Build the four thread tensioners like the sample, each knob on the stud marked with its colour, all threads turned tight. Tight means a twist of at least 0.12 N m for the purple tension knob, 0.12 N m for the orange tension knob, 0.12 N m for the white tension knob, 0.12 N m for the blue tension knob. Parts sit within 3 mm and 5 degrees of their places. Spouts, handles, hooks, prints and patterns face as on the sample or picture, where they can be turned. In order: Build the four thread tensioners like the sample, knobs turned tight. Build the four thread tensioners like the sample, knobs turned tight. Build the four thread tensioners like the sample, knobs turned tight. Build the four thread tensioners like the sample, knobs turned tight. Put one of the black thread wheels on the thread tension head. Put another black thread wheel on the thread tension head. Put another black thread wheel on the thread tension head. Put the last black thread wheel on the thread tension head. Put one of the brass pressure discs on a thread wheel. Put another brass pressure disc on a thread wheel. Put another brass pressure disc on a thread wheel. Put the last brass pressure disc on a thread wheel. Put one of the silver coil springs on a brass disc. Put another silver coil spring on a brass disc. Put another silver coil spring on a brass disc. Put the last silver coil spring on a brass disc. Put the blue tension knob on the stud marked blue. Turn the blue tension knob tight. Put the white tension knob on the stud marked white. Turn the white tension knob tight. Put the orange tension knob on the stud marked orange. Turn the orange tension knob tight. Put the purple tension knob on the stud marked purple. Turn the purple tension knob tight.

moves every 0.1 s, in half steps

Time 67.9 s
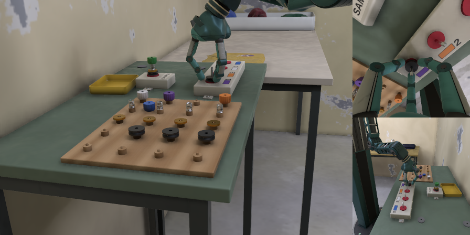C520 R521565498500600500599500489035t500474653i523513653m478513653e575509441

hold
hold
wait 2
R500486500
R500470497
R494450489500496500500
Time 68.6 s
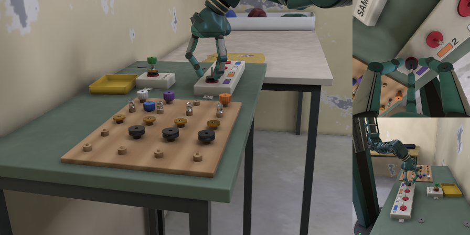C520 R521562498500600500599500489038t500472653i524514653m477513653e575509441

R488440475500490500500
R478446458500488500500
R471462440499486499500
R460480425499486499500
R455494416499486501500
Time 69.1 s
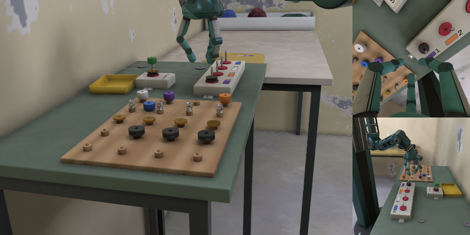C520 R514550485500600500600500500038t500472653i524514653m477513653e575509439

R454500411499486501500
R454500411499484501500
R453500413500484500500
R454500411500486500500
R452500410499486501500
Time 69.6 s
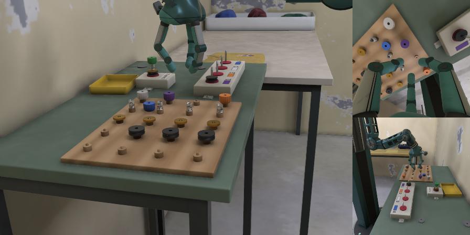C520 R502550462501600501599499514038t500472653i524514653m477513653e576509435

R452500410499486501500
R454500411499486501500
R454500411497486500500
R454500411497486500500
R453500413499484501500
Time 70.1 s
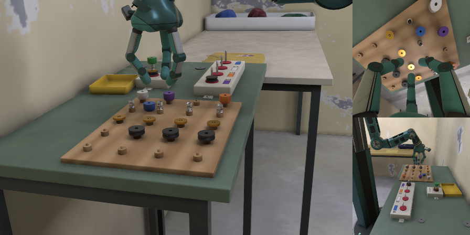C520 R490550441500600500597500525038t500472653i524514653m477513653e569509435

R457510420500484500500
R465524429500486500500
R471540443499486501500
R477546457499486501500
R486540474499488501500
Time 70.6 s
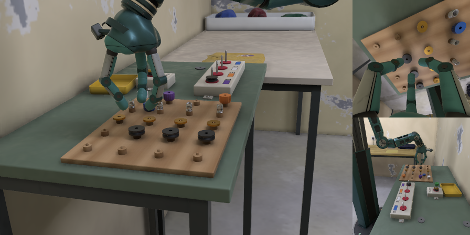C520 R480558421500600501592499540038t500472653i524514653m477513653e561507432

R492530485499490501500
R497518494
R500508497
hold
hold
